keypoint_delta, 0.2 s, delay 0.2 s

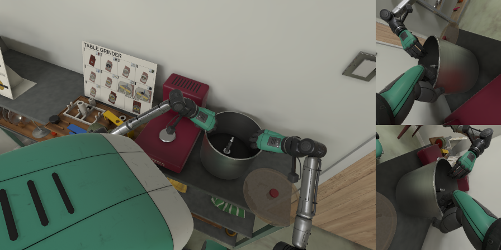R 346 657 423, 18 89 43, -93 1 38, 23, tips 16 30 123, 21 66 124, 4 68 125, -13 68 122, -27 71 109. L 129 661 511, 21 88 42, -89 0 45, 0, tips 20 -42 123, 21 -54 126, 6 -52 125, -12 -53 122, -27 -51 109. Base. Camera 833, 6 78 62, 100 -8 0

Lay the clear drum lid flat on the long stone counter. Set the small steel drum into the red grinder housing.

R500513500505501498496501502t499495502i500501501m500499500r500500499l500499500 L501500500499499500500499500t503464478i498525487m499512493r501505498l500500500 B500500500
